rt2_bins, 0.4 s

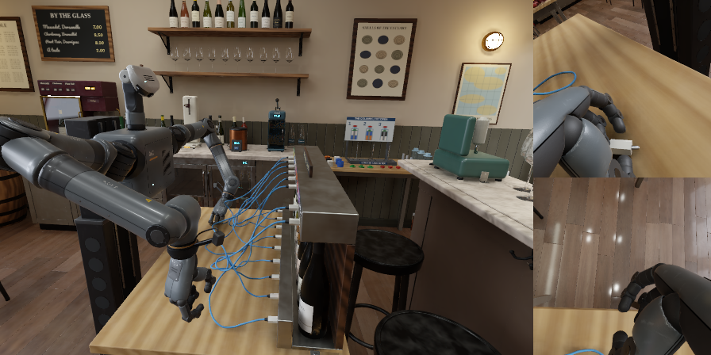R 425 -462 178, 34 49 -80, -41 -69 -60, 12, tips 17 26 108, 26 66 109, 6 44 75, -13 40 66. L 258 286 6, -20 13 -97, 17 98 10, 15, tips 17 -24 108, 26 -68 109, 6 -44 75, -13 -40 67. Base. Camera 601 -997 636, -7 96 -28, 100 8 2

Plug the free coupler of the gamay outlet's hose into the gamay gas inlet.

0 128 128 128 128 128 128 223 128 128 128 128 128 128 128 128 128 128 128 128 141 119 124 128 128 105 231 128 124 128 128 134 128 128 128 128 128 129 128 128 128 128
